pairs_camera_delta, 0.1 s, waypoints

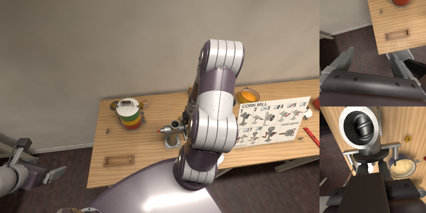R 160 107 766, 0 65 76, -13 -76 64, 30. L -395 212 494, -9 20 98, 95 32 2, 94. Base. Head -27 53. Camera 864, 0 -60 -80

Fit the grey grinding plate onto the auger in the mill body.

R: position x=+7 y=-34 z=-13 rotation rx=-0.2 ry=+0.1 rz=-0.1 | L: position x=+0 y=+0 z=+0 rotation rx=+0.1 ry=+0.0 rz=+0.0 | base forward=+1 left=+0 turn_left=+0.0
